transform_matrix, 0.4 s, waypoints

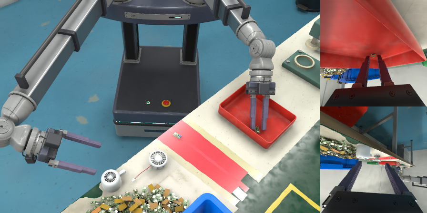R 864 -134 70, 0 89 -46, -100 0 0, 71. L 700 346 20, 75 0 -66, 0 100 0, 23. Camera 1265 63 803, -63 -3 -78, -5 100 0
right matrix: 0.001 -1.000 -0.004 0.864 -0.456 -0.004 0.890 -0.134 -0.890 0.001 -0.456 0.070; gripper: 0.071
left matrix: -0.664 -0.002 0.747 0.700 -0.001 1.000 0.001 0.346 -0.747 0.001 -0.664 0.020; gripper: 0.023

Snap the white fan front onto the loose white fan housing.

right matrix: 0.001 -1.000 -0.004 0.864 -0.457 -0.004 0.889 -0.134 -0.889 0.001 -0.457 0.070
left matrix: -0.625 -0.002 0.781 0.700 0.001 1.000 0.003 0.346 -0.781 0.003 -0.625 0.030; gripper: 0.028
